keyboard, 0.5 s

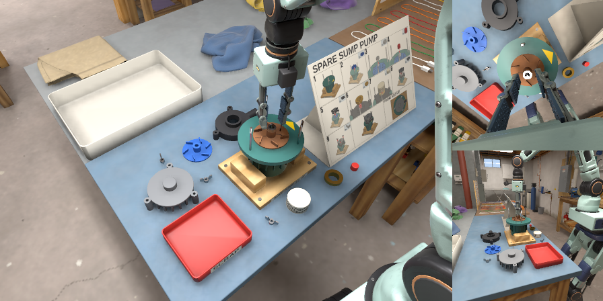R 99 523 546, 0 100 0, 96 0 29, 37. Base. Camera 724, -2 76 65, 100 3 0

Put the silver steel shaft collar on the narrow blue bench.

> a1 f14
